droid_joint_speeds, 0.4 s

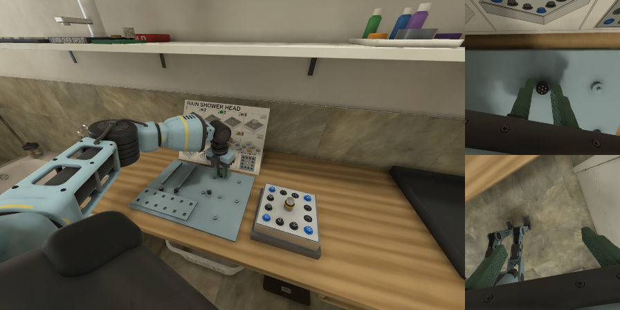R joints 30 115 17 123 -55 96 -143, 315 -386 316, 0 0 -100, 0 -100 0, 110. L joints 109 46 -101 72 92 -77 26, 586 369 32, 0 0 -100, 1 -100 0, 26. Torso joints 448. Base. Head 32 36. Camera 164 46 518, 69 43 -59, 53 -85 0

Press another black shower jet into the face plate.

[0.00, 0.00, 0.00, 0.00, 0.00, 0.00, 0.00, 0.00, 0.00, 0.00, 0.00, -0.01, 0.00, 0.00, -0.02, 1.00, 0.000, 0.000, 0.000, 0.000, 0.00, 0.00]
